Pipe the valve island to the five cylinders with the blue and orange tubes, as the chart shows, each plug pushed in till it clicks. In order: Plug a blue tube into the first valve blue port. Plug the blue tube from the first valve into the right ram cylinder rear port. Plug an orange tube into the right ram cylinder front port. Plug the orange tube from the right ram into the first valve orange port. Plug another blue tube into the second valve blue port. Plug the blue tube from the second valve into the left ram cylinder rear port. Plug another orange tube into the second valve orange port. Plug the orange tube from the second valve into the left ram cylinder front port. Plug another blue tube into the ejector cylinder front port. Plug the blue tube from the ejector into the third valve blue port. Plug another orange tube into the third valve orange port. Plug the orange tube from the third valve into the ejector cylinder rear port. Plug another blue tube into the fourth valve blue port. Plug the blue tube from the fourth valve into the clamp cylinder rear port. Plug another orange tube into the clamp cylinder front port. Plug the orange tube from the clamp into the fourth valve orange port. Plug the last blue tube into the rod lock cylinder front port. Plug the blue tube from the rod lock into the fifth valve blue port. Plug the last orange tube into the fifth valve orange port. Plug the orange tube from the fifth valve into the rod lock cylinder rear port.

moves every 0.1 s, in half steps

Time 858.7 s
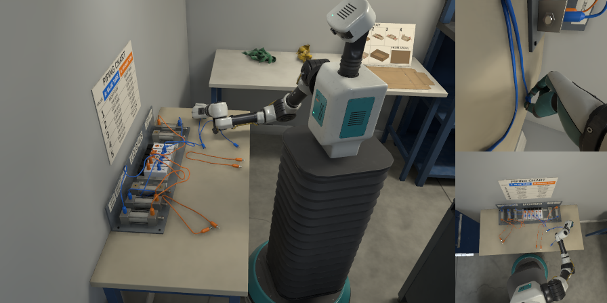C538 R471748642500560580400500500002t515535624i516559626m507544566r490541558l479540553e574712601

R508446467
R515434454
R520430441502500498500m500501498r499501499l500501499
R524434429t502514495i503486495
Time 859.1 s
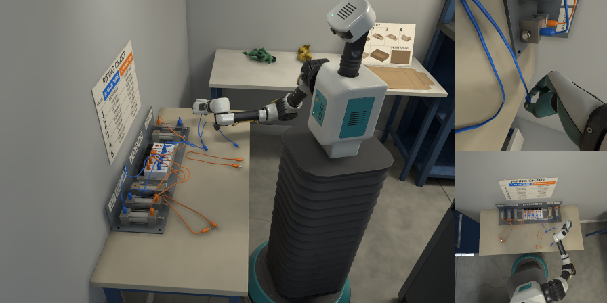C538 R474736634500560580400500500002t515535624i516559626m507544564r490541557l478541551e577712602

R527442420t502517494i503484494r500501499
R531450418498500500500t502519493i503481492r500501499
R531452418t503521492i503479491
R531452418490500499500t503523491i504477490
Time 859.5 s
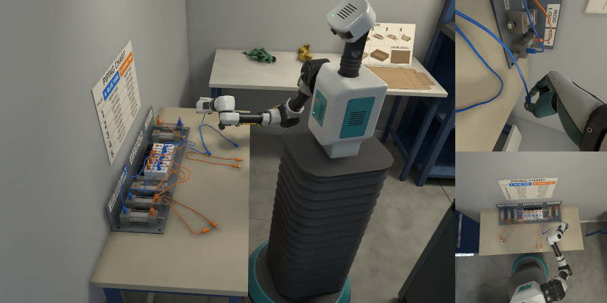C538 R480726618500561580400500500001t515536624i517558626m507545562r490543556l478542551e578717594

R529452416480502500500t503524490i503476489
R525454421470500499500t504524490
R520460429462500498500
R513464436458500499500
